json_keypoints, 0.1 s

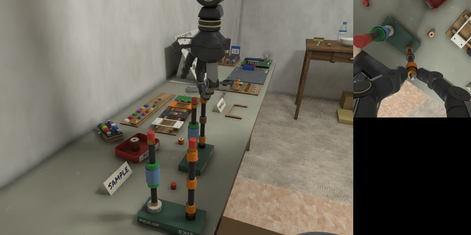R 541 166 226, 5 -3 -100, 76 -64 6, 11, tips 0 -19 176, 30 119 161, 0 16 178, -30 120 161. Camera 180 830 499, 51 -74 -43, -82 -57 0
{"arm": {"points": [534.8, 170.4, 346.0, 529.1, 176.4, 225.2, 552.8, 156.4, 227.1], "thumb": [0.0, -18.5, 175.7], "index": [30.3, 119.4, 161.3], "middle": [0.0, 15.9, 178.0], "ring": [-30.3, 119.9, 161.1]}}

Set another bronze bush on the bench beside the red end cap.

{"arm": {"points": [534.9, 170.5, 358.8, 533.4, 173.0, 238.4, 548.7, 160.1, 239.6], "thumb": [0.0, -11.7, 173.8], "index": [30.3, 111.4, 167.3], "middle": [0.0, 4.9, 174.0], "ring": [-30.3, 111.9, 167.1]}}
